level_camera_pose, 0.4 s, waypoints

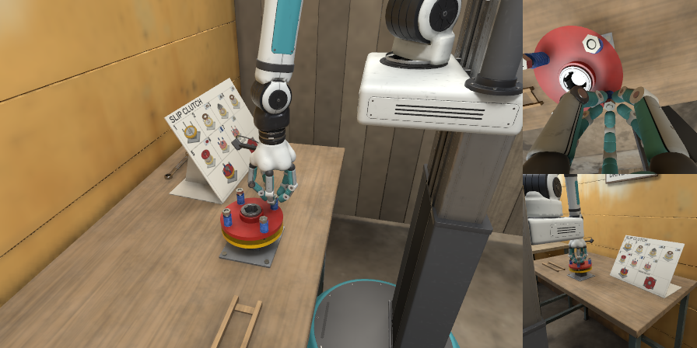R 11 464 679, 0 100 1, 99 0 11, 24, tips 0 -20 147, 19 -6 146, 12 16 147, -11 16 147, -19 -6 147. Base. Camera 591, -2 51 86, 100 4 0
R503616420500600501599500511024t500500500i500500500m500500500r500500500l500500500 B500500500

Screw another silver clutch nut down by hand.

R503616420500600501599500511001t500505500i493503500m495493500r505493500l507503500
